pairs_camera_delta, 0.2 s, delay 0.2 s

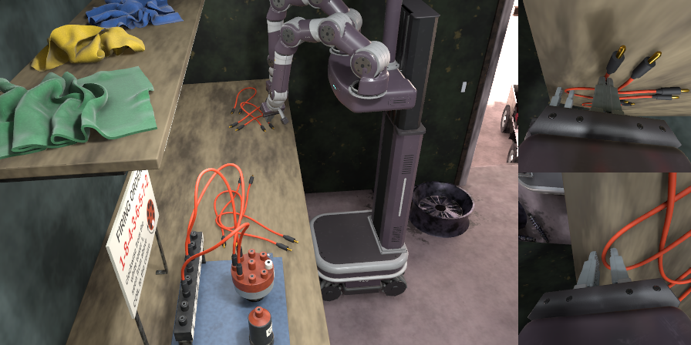R 88 -324 2149, 5 81 59, -96 20 -20, 23. L 41 -243 2018, -17 35 92, -93 26 -27, 1. Base. Camera 1831, -6 -81 -58

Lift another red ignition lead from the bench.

R: position x=+0 y=+1 z=+1 grip=-23 | L: position x=+0 y=+3 z=+2 grip=+4 | base forward=+0 left=+0 turn_left=+0.0
